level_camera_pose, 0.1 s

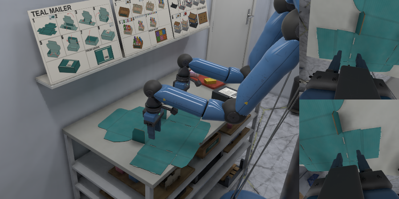R 162 736 1311, -5 99 -9, 46 11 88, 46. L 25 735 1050, 4 99 10, 46 -11 88, 46. Base. Camera 840, 0 48 88, 100 0 0
R540684578495599491546511588046 L506684512504599510546489588046 B500500500

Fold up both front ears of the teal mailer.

R555684576497600493545508589046 L516684502504600507547492588046
